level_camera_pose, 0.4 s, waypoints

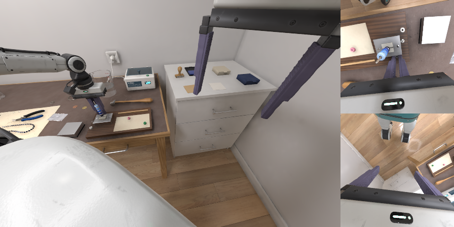R 123 142 195, 0 100 0, -83 0 55, 128. L -362 417 435, 0 100 0, -99 0 -16, 11. Camera 451, 0 69 72, 100 0 0
R531535299500600500417500555128 L410604359500600500401500484011

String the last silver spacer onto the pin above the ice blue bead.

L410585359500600500401500484007
